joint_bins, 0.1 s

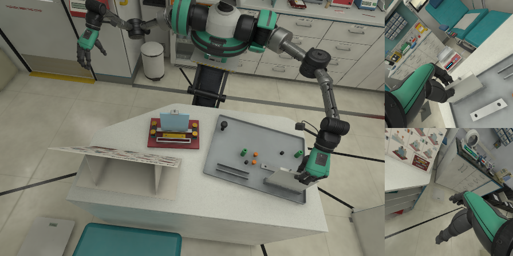R joints 4 59 41 110 60 -98 7, 399 -521 221, -1 0 -100, 98 -20 -1, 96, tips 15 -12 123, 21 106 124, 4 106 125, -13 107 122, -28 104 102. L joints 103 53 -101 51 99 -53 -5, 664 459 163, 0 0 -100, -100 3 0, 7, tips 15 -35 124, 23 -58 125, 6 -57 125, -10 -40 64, -21 -39 57. Torso joints 288. Base. Camera 1054 84 868, -55 -9 -83, -27 96 8

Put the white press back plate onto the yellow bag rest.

128 128 128 128 128 128 128 255 128 128 128 128 128 128 128 128 128 128 128 128 128 128 128 129 129 128 129 127 127 129 0 128 128 128 128 128 128 128 128 128 128 128 127 128 128 128 128 128 128 128
